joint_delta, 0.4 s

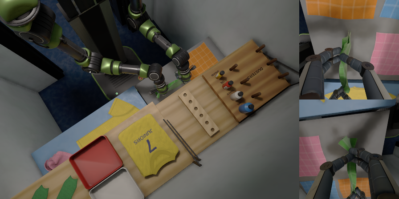R joints -47 11 83 149 68 53, 460 112 106, 0 0 -100, -100 1 0, 0, tips 0 4 139, 12 8 144, -12 8 144. L joints 9 -9 106 9 -58 166, 474 270 108, 0 0 -100, 100 -5 0, 0, tips 0 -14 136, 12 -26 145, -12 -27 146. Torso joints 679. Base. Camera 664 -109 1376, -16 10 -98, 57 82 0

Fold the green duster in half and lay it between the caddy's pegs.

R476475487482481543500t500512492i500487494m500488494 L507465485511548482500t500494496i500513496m500515496 B500500500
